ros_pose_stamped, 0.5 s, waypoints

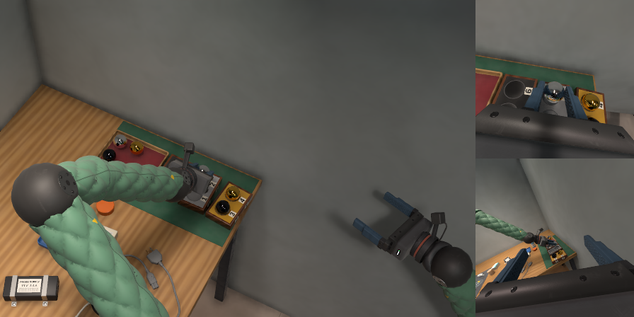R 576 12 334, 45 89 -9, 88 -46 -13, 110. L 710 461 79, 75 -15 -65, -19 -98 0, 39. Camera -351 174 1681, 58 11 -81, 30 -95 9
right_pose: {position: {x: 0.5763, y: 0.0121, z: 0.3339}, orientation: {x: -0.653, y: -0.345, z: -0.551, w: 0.388}}
right_gripper: {position: 0.1100}
left_pose: {position: {x: 0.7096, y: 0.4610, z: 0.0794}, orientation: {x: 0.903, y: -0.089, z: 0.417, w: 0.041}}
left_gripper: {position: 0.0390}

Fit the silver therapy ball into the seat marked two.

right_pose: {position: {x: 0.5763, y: 0.0124, z: 0.3339}, orientation: {x: -0.653, y: -0.345, z: -0.551, w: 0.388}}
left_pose: {position: {x: 0.7113, y: 0.4610, z: 0.0615}, orientation: {x: 0.903, y: -0.089, z: 0.418, w: 0.041}}
left_gripper: {position: 0.0280}
